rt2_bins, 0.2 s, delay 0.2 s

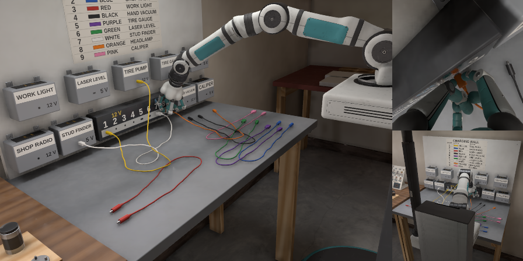R 877 173 79, 52 -4 -85, -85 2 -52, 38, tips 0 28 100, 16 4 145, 16 22 108, -16 21 107, -12 2 144. Base. Camera -164 1193 526, 60 -71 -36, -77 -63 -5

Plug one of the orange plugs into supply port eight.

0 128 128 128 128 128 128 193 128 128 128 128 128 128 128 128 128 128 128 128 128 128 128 128 128 128
